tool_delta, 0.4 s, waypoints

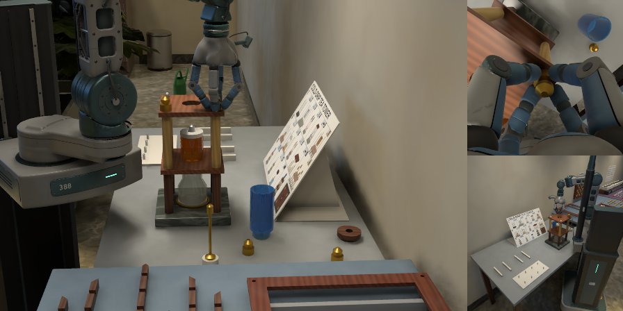R -39 424 1488, 0 100 0, -9 0 -100, 20, tips 0 -20 156, 19 0 157, 0 19 157, -20 0 157. Base. Camera 1459, 0 35 94, 100 0 0

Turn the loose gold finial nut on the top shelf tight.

R500500499500501581485t500509496i481499490m500482490r520499489 B500500500
